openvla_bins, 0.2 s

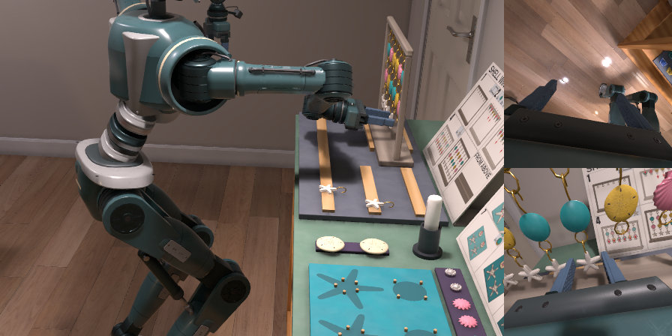R 377 -136 1858, 99 16 3, -4 42 -91, 48. L -116 -377 2257, -2 91 41, 42 38 -82, 110. Base. Camera 722, 2 -91 -41

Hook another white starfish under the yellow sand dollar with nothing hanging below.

118 127 128 129 123 139 112 128 128 128 128 128 128 255 128 128 128
